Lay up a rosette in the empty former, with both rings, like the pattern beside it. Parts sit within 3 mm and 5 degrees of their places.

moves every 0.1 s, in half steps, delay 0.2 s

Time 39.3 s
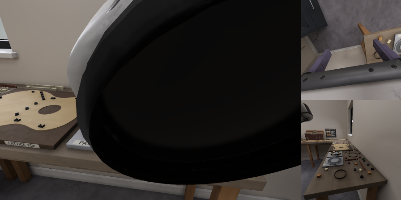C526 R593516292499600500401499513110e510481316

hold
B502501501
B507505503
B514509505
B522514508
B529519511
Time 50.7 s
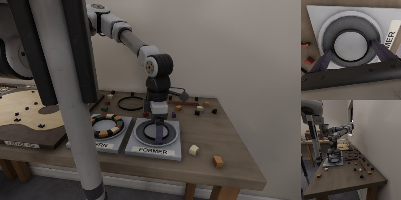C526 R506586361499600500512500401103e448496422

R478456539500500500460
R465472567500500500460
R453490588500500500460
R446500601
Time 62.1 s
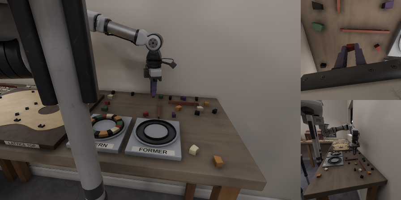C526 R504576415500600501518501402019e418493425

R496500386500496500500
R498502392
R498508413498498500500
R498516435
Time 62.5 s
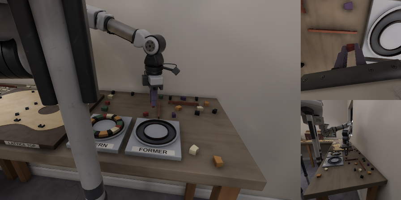C526 R504576390500600501520501402019e425490424

R500524461
R501524484
R499516496
hold
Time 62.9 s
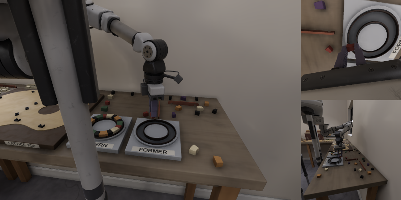C526 R503579376500600501521501402019e434490424

hold
hold
R500502500
R498502500500498502500
R498504500
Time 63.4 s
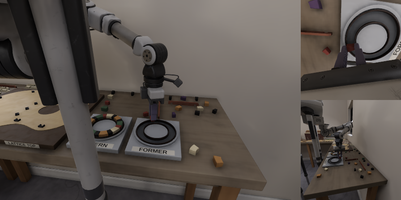C526 R503581375500600500521500402019e434491424

R500504500
R500504500
R500504500
R500506500
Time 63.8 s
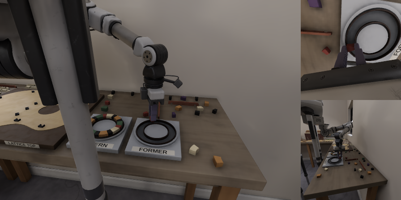C526 R503581375499600501522501402019e435491424

R500508500
R500508500
R500508500
R500508500
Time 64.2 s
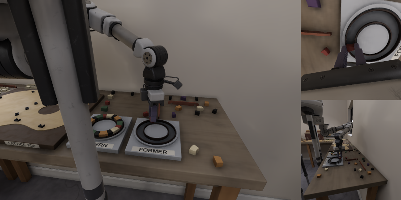C526 R503583375499600501522501402019e435492424

R500506500
hold
hold
R500504500500500500510
hold
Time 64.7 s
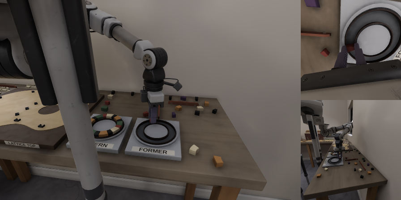C526 R503584375499600501522501402019e436493424

hold
hold
hold
hold
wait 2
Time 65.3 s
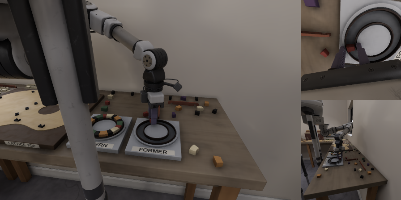C526 R503584375499600501522501402029e436493424

R503482503
R504466509500502500500
R511462530500506500500
R521468553500510500500
R534480581500514500500
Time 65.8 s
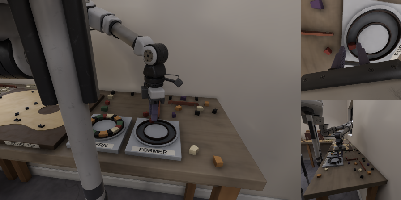C526 R504580377499600501520501402029e434491424

R540492600500518500500
R544500611500520500500
R545500613500520500500
R545500615500520500500
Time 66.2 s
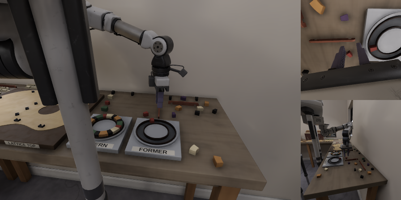C526 R511576395499600500509500400029e430492425

R547500615502518498500
R546500613502518498500
R543502607502520500500
R535516589502516500500
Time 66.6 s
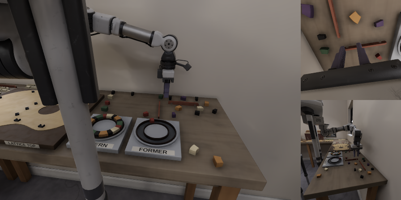C526 R520576419500600500495500400029e432497426

R528530566502512500500
R517534539502508500500
R508528517
R503516503
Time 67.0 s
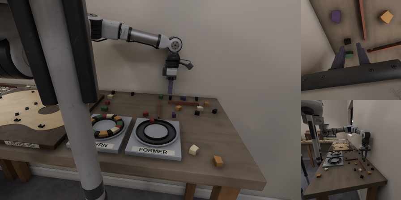C526 R527581437499600500484500401029e439503426

hold
hold
hold
R500506500
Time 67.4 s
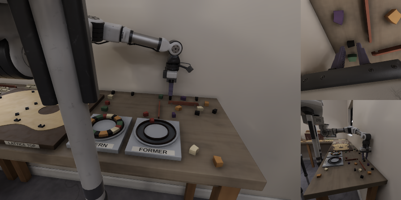C526 R528584438499600501484500401029e441506426

R500514500
R502522500500502498500
R502524500500502498470
R500518500
hold
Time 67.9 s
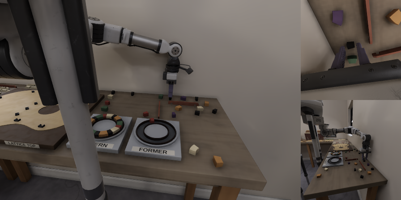C526 R528586438500600500483500401029e441507426

hold
hold
hold
hold
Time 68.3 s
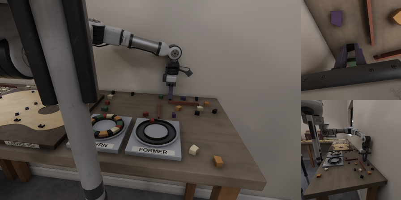C526 R528589438500600500483500401019e441508426

R500484498
R498464492
R495444475500504500500
R488438453500508500500
R480456425500510502500
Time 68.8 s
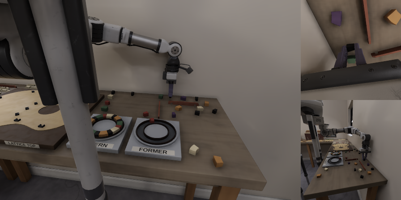C526 R527584436500600500483500402019e440506426

R475480401500514502500
R474496385498516500500
R472500379498516500500
R470502378498516500500
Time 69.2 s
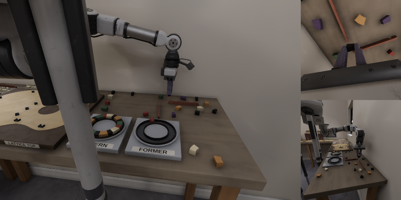C526 R523576419500600501474501404019e436499426

R470502378498516500500
R471502381498516500500
R474502387500516500500
R478508407500514500500
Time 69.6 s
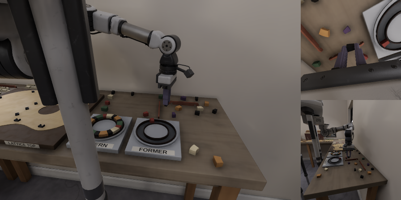C526 R517576393500600500463501407019e435495425

R483516428498510502500
R491524459
R496524482500502500500
R499516494
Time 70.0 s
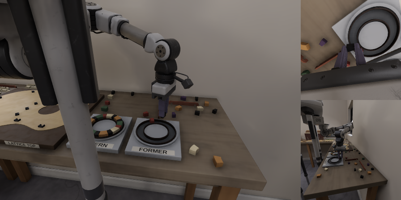C526 R513578375500600500454500411019e441494424

R500506498
hold
hold
hold
R500502502
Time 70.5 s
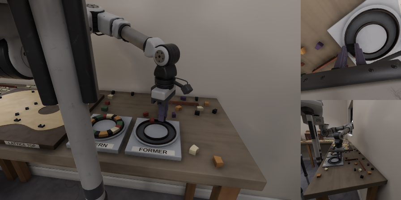C526 R513581373500600501454501411019e443496424

R500502502498502500500
R500504502
R500504500
R500504500
R500504500
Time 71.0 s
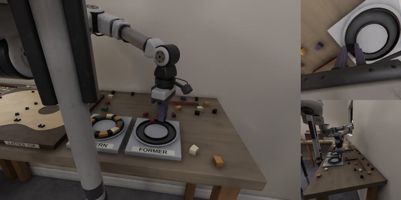C526 R513581374500600500453500412019e443497424

R500506500
R500508500
R500508500
R500508500
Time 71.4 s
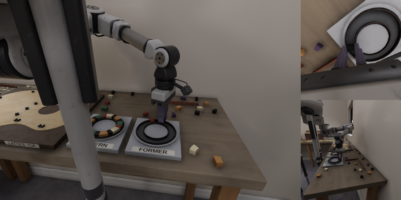C526 R513582374500600500453500412019e443497424

R500508500
R500506500
R500504500
hold
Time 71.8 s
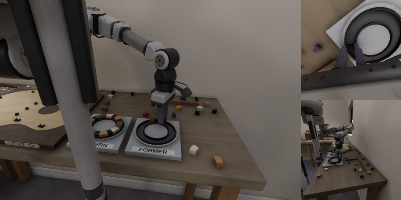C526 R513584374500600500453500412019e443498424

hold
R500502500500500500510
hold
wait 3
R500500500
